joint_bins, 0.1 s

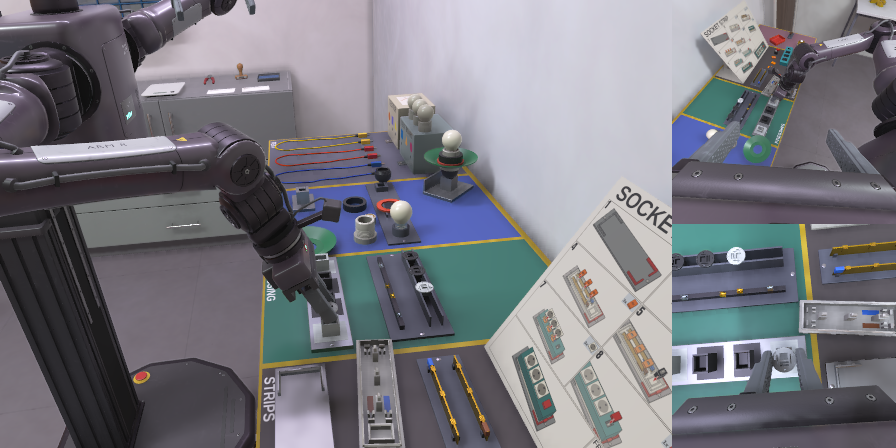R joints 86 90 -98 124 -58 -20 -61, 445 -368 878, 43 -2 -90, -3 -100 0, 29. L joints 109 43 -47 127 -72 28 -57, 319 -28 1271, 17 -75 -64, -97 -22 0, 110. Torso joints 688. Base. Camera 396 -962 1347, 10 87 -48, 99 -14 -5

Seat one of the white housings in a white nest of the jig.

128 128 128 128 128 128 128 60 128 128 128 128 128 128 128 255 128 128 128 128
